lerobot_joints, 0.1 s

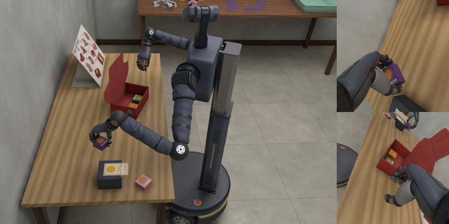R joints 28 52 -20 108 94 -91 -55, 433 -248 925, 0 3 -100, -2 100 3, 43, tips 15 17 124, 21 76 125, 4 76 125, -13 77 122, -28 78 110. L joints -21 49 36 118 63 -77 -19, 404 470 907, 4 13 -99, -95 32 0, 55, tips 15 -10 124, 21 -81 125, 4 -80 125, -13 -81 121, -28 -79 109. Torso joints 685. Base. Camera -214 1536 2069, 20 -75 -62, -96 -29 4
{"right_j1.pos": 28.3, "right_j2.pos": 51.9, "right_j3.pos": -19.5, "right_j4.pos": 108.3, "right_j5.pos": 94.5, "right_j6.pos": -91.4, "right_j7.pos": -55.3, "right_grip.pos": 45, "right_thumb_x.pos": 15.0, "right_thumb_y.pos": 17.5, "right_thumb_z.pos": 124.2, "right_index_x.pos": 21.0, "right_index_y.pos": 76.0, "right_index_z.pos": 125.3, "right_middle_x.pos": 4.3, "right_middle_y.pos": 75.8, "right_middle_z.pos": 124.9, "right_ring_x.pos": -12.6, "right_ring_y.pos": 76.5, "right_ring_z.pos": 121.9, "right_little_x.pos": -28.0, "right_little_y.pos": 78.3, "right_little_z.pos": 109.5, "left_j1.pos": -20.5, "left_j2.pos": 49.4, "left_j3.pos": 35.8, "left_j4.pos": 118.5, "left_j5.pos": 62.8, "left_j6.pos": -76.5, "left_j7.pos": -19.0, "left_grip.pos": 57, "left_thumb_x.pos": 15.5, "left_thumb_y.pos": -10.4, "left_thumb_z.pos": 124.3, "left_index_x.pos": 21.1, "left_index_y.pos": -80.5, "left_index_z.pos": 125.2, "left_middle_x.pos": 3.7, "left_middle_y.pos": -80.3, "left_middle_z.pos": 125.1, "left_ring_x.pos": -12.8, "left_ring_y.pos": -80.6, "left_ring_z.pos": 121.3, "left_little_x.pos": -27.8, "left_little_y.pos": -78.6, "left_little_z.pos": 109.5, "t1.pos": 684.9, "forward.pos": 0.0, "left.pos": 0.0, "turn_left.pos": 0.0}

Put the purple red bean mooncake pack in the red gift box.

{"right_j1.pos": 28.2, "right_j2.pos": 51.9, "right_j3.pos": -19.5, "right_j4.pos": 108.2, "right_j5.pos": 94.5, "right_j6.pos": -91.4, "right_j7.pos": -55.4, "right_grip.pos": 45, "right_thumb_x.pos": 14.3, "right_thumb_y.pos": 18.0, "right_thumb_z.pos": 124.8, "right_index_x.pos": 20.9, "right_index_y.pos": 76.1, "right_index_z.pos": 125.3, "right_middle_x.pos": 4.4, "right_middle_y.pos": 75.9, "right_middle_z.pos": 124.9, "right_ring_x.pos": -12.6, "right_ring_y.pos": 75.8, "right_ring_z.pos": 121.9, "right_little_x.pos": -27.9, "right_little_y.pos": 78.5, "right_little_z.pos": 109.5, "left_j1.pos": -19.6, "left_j2.pos": 49.9, "left_j3.pos": 33.1, "left_j4.pos": 120.6, "left_j5.pos": 62.9, "left_j6.pos": -76.5, "left_j7.pos": -18.3, "left_grip.pos": 42, "left_thumb_x.pos": 15.5, "left_thumb_y.pos": -21.7, "left_thumb_z.pos": 123.5, "left_index_x.pos": 21.0, "left_index_y.pos": -73.0, "left_index_z.pos": 124.5, "left_middle_x.pos": 3.7, "left_middle_y.pos": -75.9, "left_middle_z.pos": 124.4, "left_ring_x.pos": -12.7, "left_ring_y.pos": -79.9, "left_ring_z.pos": 121.3, "left_little_x.pos": -27.7, "left_little_y.pos": -77.8, "left_little_z.pos": 109.5, "t1.pos": 684.9, "forward.pos": 0.0, "left.pos": 0.0, "turn_left.pos": 0.0}
